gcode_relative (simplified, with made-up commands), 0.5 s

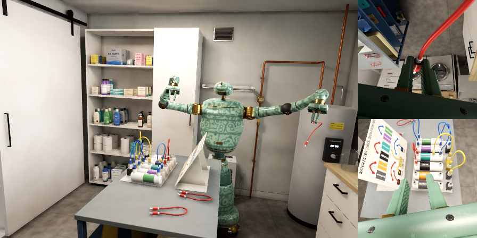R 434 -377 488, 73 13 -68, 24 -97 8, 28. L 494 627 405, 48 -26 -84, 47 88 0, 13. Base. Camera 2161 108 642, -96 -23 -17, -24 97 4

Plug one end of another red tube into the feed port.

T1 G91 G1 X0.0 Y-0.3 Z-0.1
T2 G91 G1 X0.0 Y-0.3 Z0.1 A0.0 B0.0 C0.0 S0.2
M100 (base) 6.9 -92.7 0.5
